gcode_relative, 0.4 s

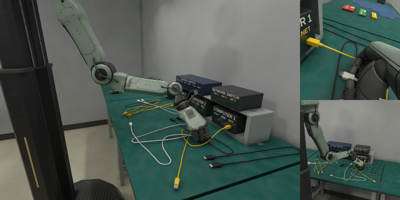R 684 -153 798, 35 10 -93, 19 -98 -3, 2, tips 22 40 128, 25 70 130, 8 53 88, -13 49 79. Base. Camera 392 -838 1211, 6 95 -30, 100 -7 -2

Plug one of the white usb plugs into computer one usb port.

G91 G1 X0.0 Y0.0 Z0.0 A0.0 B0.0 C0.0 S0.0
M100 (thumb) 1.0 13.8 -8.6
M100 (index) 2.4 -11.0 -9.2
M100 (middle) 0.0 0.1 -4.9
M100 (ring) 0.0 0.1 -4.1
